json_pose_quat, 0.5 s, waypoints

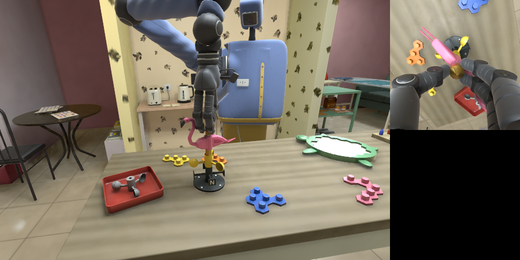R 769 -202 204, 0 0 -100, 98 -21 0, 16, tips 0 -19 177, 15 19 178, -15 19 178. Camera 1355 -154 403, -93 -14 -34, -14 99 -4
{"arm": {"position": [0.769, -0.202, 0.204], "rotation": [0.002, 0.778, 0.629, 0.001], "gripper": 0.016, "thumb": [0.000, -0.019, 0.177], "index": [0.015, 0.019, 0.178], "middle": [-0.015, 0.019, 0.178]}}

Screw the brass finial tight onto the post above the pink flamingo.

{"arm": {"position": [0.769, -0.202, 0.205], "rotation": [0.002, 0.777, 0.629, 0.001], "gripper": 0.024, "thumb": [0.000, -0.024, 0.177], "index": [0.015, 0.023, 0.179], "middle": [-0.015, 0.024, 0.178]}}
